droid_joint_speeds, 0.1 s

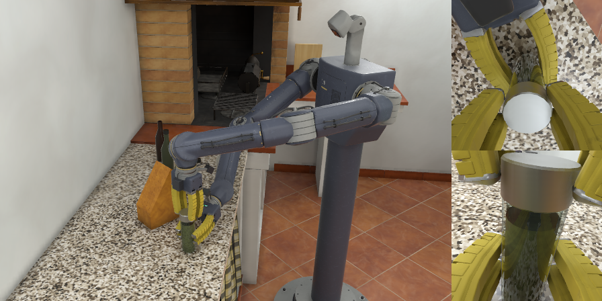R joints 66 -10 -97 44 -26 -22 -62, 803 282 58, 75 63 -21, 64 -77 0, 43. L joints 95 21 -113 44 -100 95 -161, 795 275 142, 1 0 -100, -46 89 0, 41. Camera 1109 1441 932, -32 -85 -42, -93 36 0

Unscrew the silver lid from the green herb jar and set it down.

[0.00, 0.00, 0.00, 0.00, 0.00, 0.00, 0.00, 0.70, 0.00, 0.00, 0.00, 0.00, 0.00, 0.00, 0.00, 0.71]
